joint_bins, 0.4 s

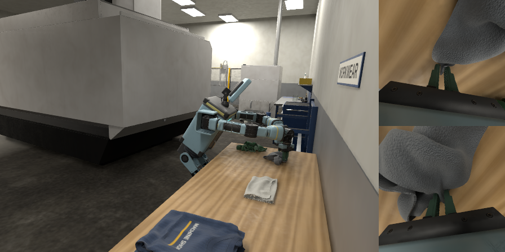R joints 116 6 -93 48 89 -85 -89, 651 -76 828, 0 -1 -100, 75 67 -1, 13. L joints 117 19 -97 71 89 -82 -10, 609 116 816, 1 1 -100, -88 -48 -1, 12. Torso joints 360. Base. Camera 681 -2014 1449, -39 90 -20, 91 40 2

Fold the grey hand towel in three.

128 128 128 128 128 128 128 16 128 128 129 126 129 127 126 15 128 128 128 128
